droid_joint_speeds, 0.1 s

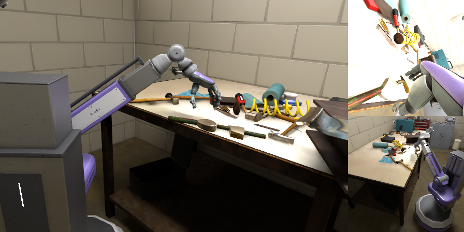R joints 89 126 107 -9 -85 -23, 23 -595 803, -36 -9 -93, 23 -97 0, 75, tips 15 3 122, 21 92 122, 4 92 123, -12 93 120, -28 93 103. Torso joints 337. Camera -922 -400 1077, 94 -7 -33, -6 -100 5

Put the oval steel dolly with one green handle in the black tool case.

[0.01, -0.11, -0.038, 0.00, 0.11, 0.01, 0.20, 0.000, 0.000, 0.000, 0.000, 0.000, 0.000, 0.000, 0.000, 0.000, 0.000, 0.000, 0.000, 0.000, 0.000, 0.000, -0.001]
